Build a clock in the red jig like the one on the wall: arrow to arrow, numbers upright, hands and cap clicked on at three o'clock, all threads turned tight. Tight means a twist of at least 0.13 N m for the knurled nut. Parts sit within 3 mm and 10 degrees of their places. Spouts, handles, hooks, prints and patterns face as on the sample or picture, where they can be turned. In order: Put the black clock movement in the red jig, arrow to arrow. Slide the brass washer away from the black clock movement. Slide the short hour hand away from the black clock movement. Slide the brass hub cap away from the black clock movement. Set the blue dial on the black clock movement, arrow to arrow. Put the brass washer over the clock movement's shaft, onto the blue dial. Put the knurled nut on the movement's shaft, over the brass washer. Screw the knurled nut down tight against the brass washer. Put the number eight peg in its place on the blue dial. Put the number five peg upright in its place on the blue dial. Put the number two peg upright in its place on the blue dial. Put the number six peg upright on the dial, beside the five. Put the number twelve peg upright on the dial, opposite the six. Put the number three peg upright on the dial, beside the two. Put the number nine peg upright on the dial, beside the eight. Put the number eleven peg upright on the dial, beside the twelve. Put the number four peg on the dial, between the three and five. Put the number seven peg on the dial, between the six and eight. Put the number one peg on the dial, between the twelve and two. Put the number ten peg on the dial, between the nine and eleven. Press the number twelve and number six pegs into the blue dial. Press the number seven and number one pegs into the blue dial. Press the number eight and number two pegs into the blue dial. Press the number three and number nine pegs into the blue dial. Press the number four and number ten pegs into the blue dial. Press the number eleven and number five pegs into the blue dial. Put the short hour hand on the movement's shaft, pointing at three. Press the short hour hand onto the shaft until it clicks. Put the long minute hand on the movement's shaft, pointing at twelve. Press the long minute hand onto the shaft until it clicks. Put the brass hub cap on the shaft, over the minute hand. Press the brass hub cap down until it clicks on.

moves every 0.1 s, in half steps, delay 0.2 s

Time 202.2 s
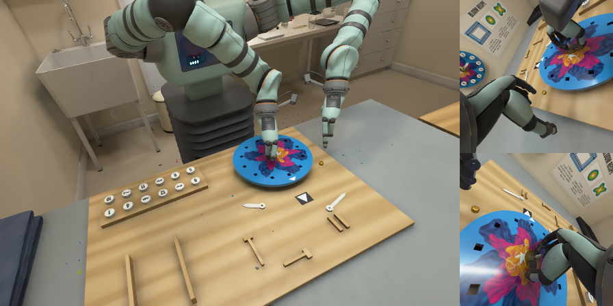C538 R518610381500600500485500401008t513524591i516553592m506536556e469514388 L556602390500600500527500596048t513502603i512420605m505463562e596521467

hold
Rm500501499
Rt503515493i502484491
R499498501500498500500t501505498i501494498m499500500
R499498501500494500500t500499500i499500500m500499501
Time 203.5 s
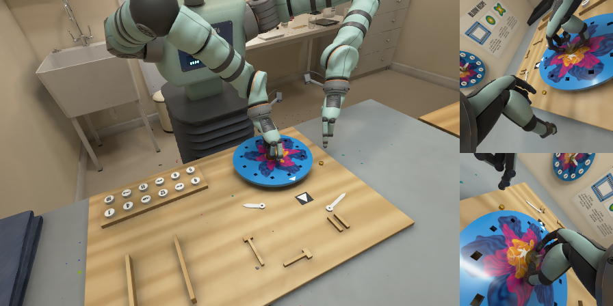C538 R518610381499600500539501408016t513519591i515559592m506536556e460514380 L556602390500600500527500596048t513502603i512420605m505463562e596521467

R500498500500392500500
R500496500500400500500e484478501
R497494500501438499500
R497494500501478499500
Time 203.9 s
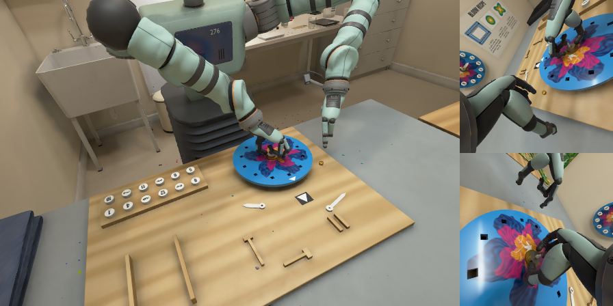C538 R518610381499600499594501465017t514519591i514559592m506537561e445515372 L556602390500600500527500596048t513502603i512420605m505463562e596521467

Rm500500501
hold
hold
hold
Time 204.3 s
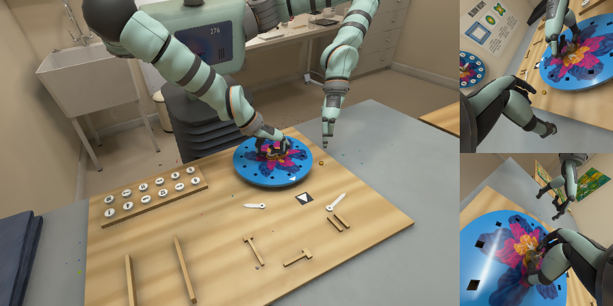C538 R518609381500600500600500493017t514519591i514559592m506537562e445512373 L556602390500600500527500596048t513502603i512420605m505463562e596521467

R499498501500502500500t501505500i500495500
R499498501500506500500
R497498503500514500500i501495500
R496498501500526500500t500499499i500500499
R496498501500558500500t500501499i500498499m500500499e497522491
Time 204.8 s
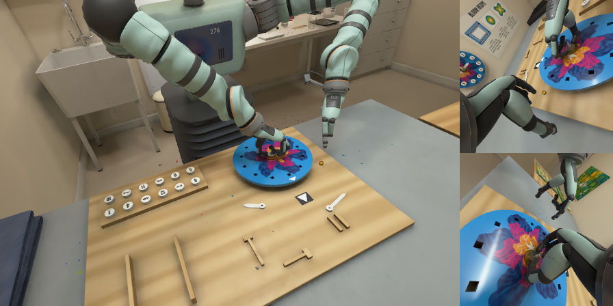C538 R518610380500600500599500489012t514522591i514555592m506537562e445513372 L556602390500600500527500596048t513502603i512420605m505463562e596521467

R499496501500590500500t500504498i500496498m500500497e521520502
R497496503499604499500t501507497i501493497
R497496503499608499500m500500497e570502533
R498498504499608501500t502508498i501494498m500500497
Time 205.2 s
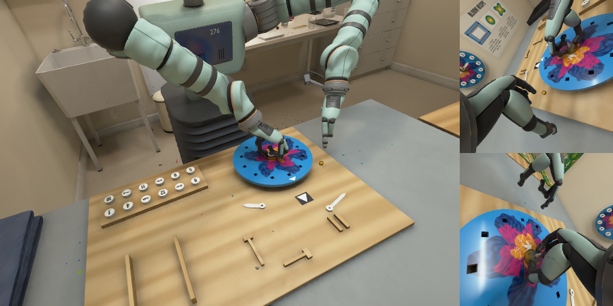C538 R518610380499600501587501450010t514522590i515554591m506537561e446516372 L556602390500600500527500596048t513502603i512420605m505463562e596521467

R498498504499608501500
R498500504499608501500m500500497
R498500504499602501500
R500502503499564501500
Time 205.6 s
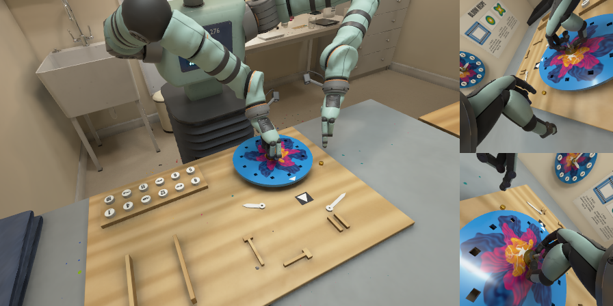C538 R518609381500600501514501401008t511524590i515553590m506537557e465515384 L556602390500600500527500596048t513502603i512420605m505463562e596521467

Rt506507497m500500498
R501502501500504500500
hold
Rt505505498i500495499m500500499
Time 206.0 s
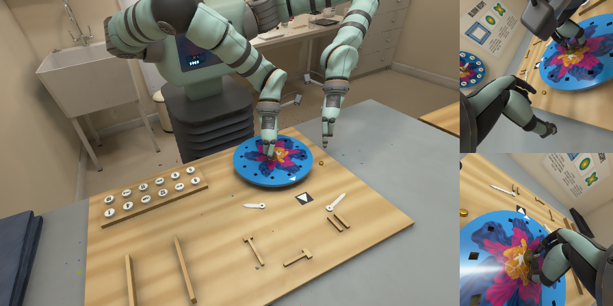C538 R517609381500600500476500403008t510524590i515553590m506537555e470515388 L556602390500600500527500596048t513502603i512420605m505463562e596521467

R501502501500498500500t502502500i500498500
R501502501500496500500t500499500i500501500m500500501
R501502501500488500500t500498500
R500502500500478500500t500497500i500502500
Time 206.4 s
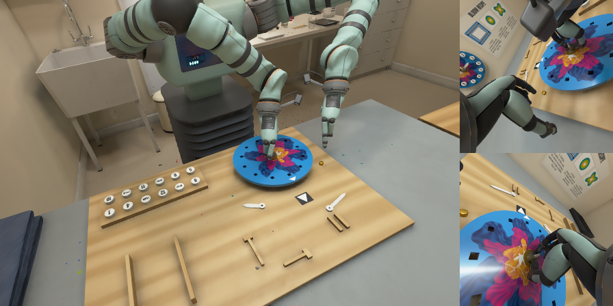C538 R517609381500600500477500403008t509524590i515553590m506537554e470515388 L556602390500600500527500596048t513502603i512420605m505463562e596521467

R500500500500458500500t500497500i500503500
R499498501500440500500t499496500i499504500
R496496501501434499500t500498500i500503500m500500501
R496496501501438499500t502499500i499502501m500499504
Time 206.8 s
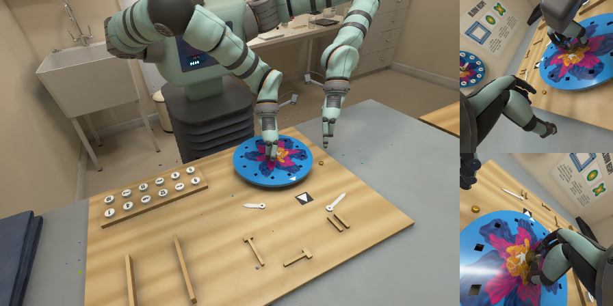C538 R518610381499600500501500400013t509521590i515556590m506537555e466515384 L556602390500600500527500596048t513502603i512420605m505463562e596521467

R497498500499460499500t504500500m500500505
Ri500501501m500500505
Rt503500500
Ri500501500m499500502
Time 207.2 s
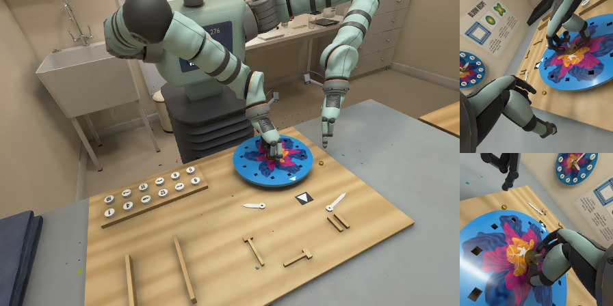C538 R518610381500600499537499407015t512520590i514559591m506537559e459516379 L556602390500600500527500596048t513502603i512420605m505463562e596521467

Rt501502500i500497500m499500502
Rt501505500i500495500
Rm500500501
Ri501495500
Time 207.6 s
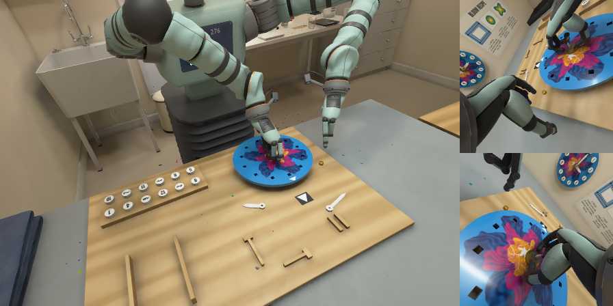C538 R518610381500600499537499407014t514520590i514558591m505537562e459516379 L556602390500600500527500596048t513502603i512420605m505463562e596521467

Rt500497500i501495500
Rt500501499i500497499
Rt501510496i502491495m500500498
Rt502518492i503485490m500500497
R496496501500504500500t502519491i503484490
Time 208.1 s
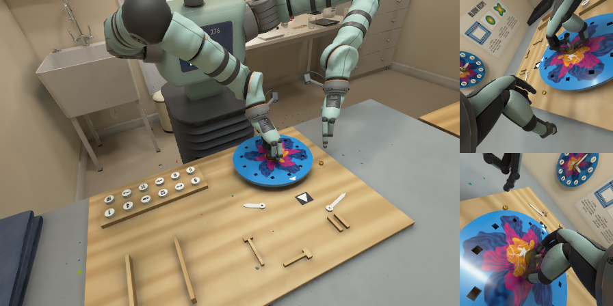C538 R518610381500600500537500407009t514523590i515553591m505536562e459516379 L556602390500600500527500596048t513502603i512420605m505463562e596521467

R499496501500524500500t502519491i503483490m500500497e519496515
R499496501500544500500t502515494i502486493
R497498503500552500500t502510495i501490495m500500497
R497498503500554500500
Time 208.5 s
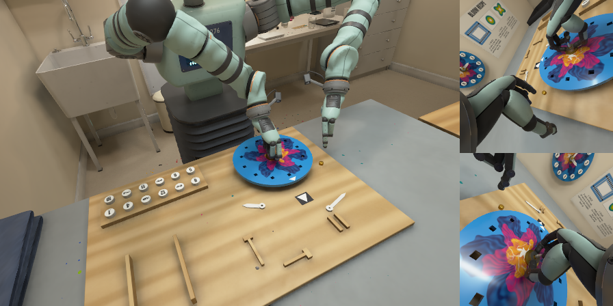C538 R518609381500600500520500402008t512524591i516553592m505537558e463515382 L556602390500600500527500596048t513502603i512420605m505463562e596521467

R497498503500556500500t504512494i499488494m500500497
R497498503500552500500t505514493i501486492
R497498503500532500500t506516492i502484491m500500498
Rt507518490i503482489m500500498
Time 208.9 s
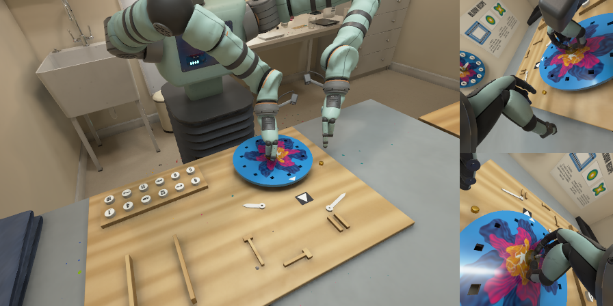C538 R518610381500600500484500401008t511524590i516553592m505537556e469515387 L556602390500600500527500596048t513502603i512420605m505463562e596521467

Rt507520489i502481487m500501498
Ri503481488
Rt506515493i503485492
R496496501t502505498i501494498
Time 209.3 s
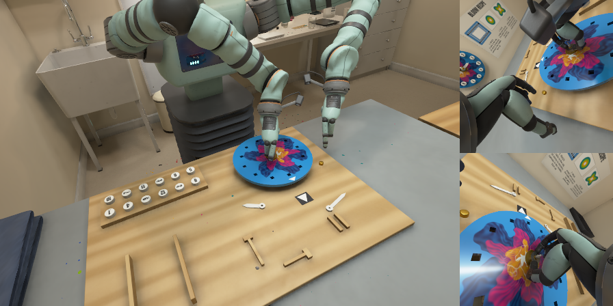C538 R518609381500600500475500403008t511524591i515553592m505538553e471515389 L556602390500600500527500596048t513502603i512420605m505463562e596521467

Rt500499500i500501500m500499501
R496494501t500498500
Rt500497500i500502500
Rt499497501i499503500
R499492501t500495500i499506500m500500501
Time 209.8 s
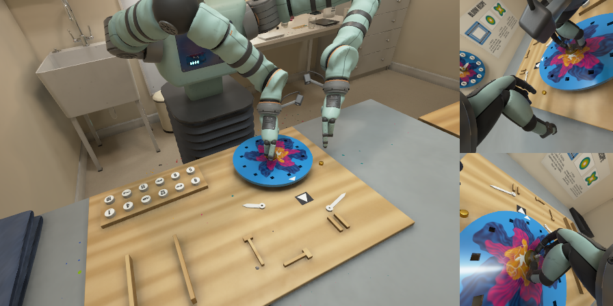C538 R518609381500600500475500403010t511523591i515555592m505537554e471515389 L556602390500600500527500596048t513502603i512420605m505463562e596521467

R499482501t502497500m500500505
R497472500i499503499m500500505
R496462501t503500500m500500505
R497454503m500500504
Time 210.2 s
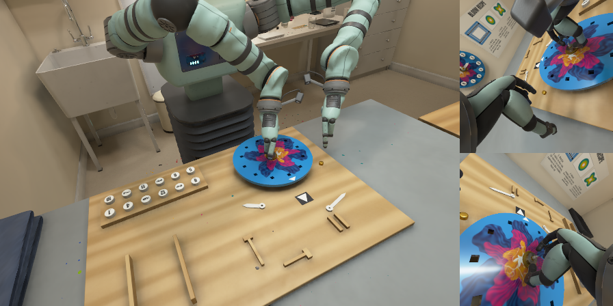C538 R518607381500600500475500403017t511519591i514560592m505536557e470514389 L556602390500600500527500596048t513502603i512420605m505463562e596521467

R499460501m500500503
R499472501
R499486501m500500501
R497494500
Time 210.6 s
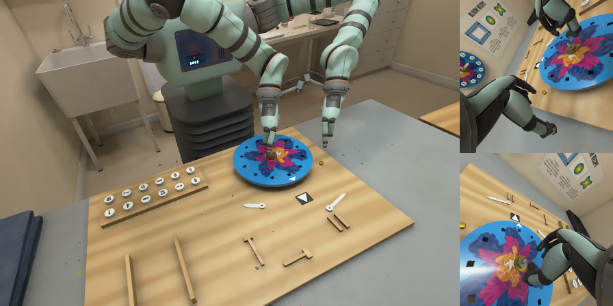C538 R518598381500600500475500403017t514519591i514560591m505536562e468507390 L556602390500600500527500596048t513502603i512420605m505463562e596521467

hold
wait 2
Rt500498503i500503505m500500504
Rt501491510i500512512m499504519
Rt501479513i501522513m498524537
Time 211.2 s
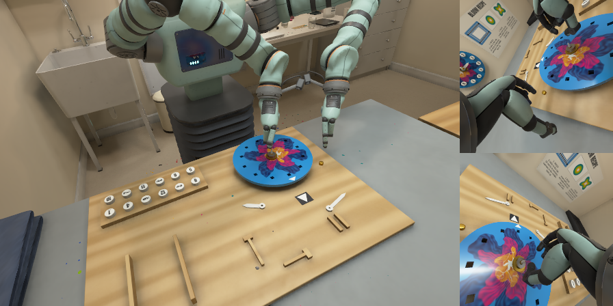C538 R518598381500600500475500403018t514518591i514561593m505536563e468507390 L556602390500600500527500596048t513502603i512420605m505463562e596521467

Rt501476509i503524507m499544537
Rt500481503i502513501m499544523
Rt498490500i503506499m500533507
Rt498495499m500517500
